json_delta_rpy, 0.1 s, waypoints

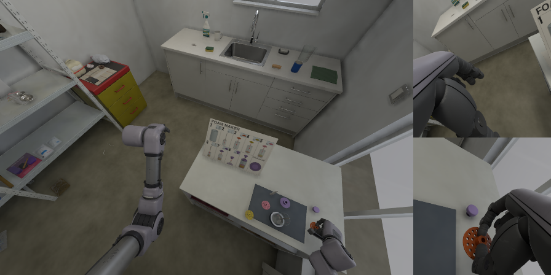R 273 -550 101, 3 -4 -100, 69 -72 5, 3, tips 15 32 108, 22 56 110, 5 45 63, -12 43 56, -28 40 50. L 564 264 342, 0 0 -100, -100 0 0, 96, tips 15 12 123, 26 -105 124, 5 -106 125, -16 -106 122, -40 -102 103. Base. Camera 229 8 942, 53 6 -85, 11 -99 0

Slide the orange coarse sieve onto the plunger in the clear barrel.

{"right": {"position": {"x": 14.6, "y": 81.0, "z": 54.7}, "rotation": {"roll": 0.0, "pitch": -0.2, "yaw": 22.1}, "grip": 0.00, "thumb": {"thumb_x": 2.6, "thumb_y": 8.8, "thumb_z": -3.1}, "index": {"index_x": -0.8, "index_y": -7.7, "index_z": -4.8}, "middle": {"middle_x": 0.0, "middle_y": 0.0, "middle_z": -0.1}, "ring": {"ring_x": 0.1, "ring_y": 0.2, "ring_z": -0.2}, "little": {"little_x": 0.4, "little_y": -0.6, "little_z": 0.4}}, "left": {"position": {"x": 0.3, "y": -0.5, "z": 0.1}}, "base": {"forward": -0.4, "left": 0.4, "turn_left": 0.0}}
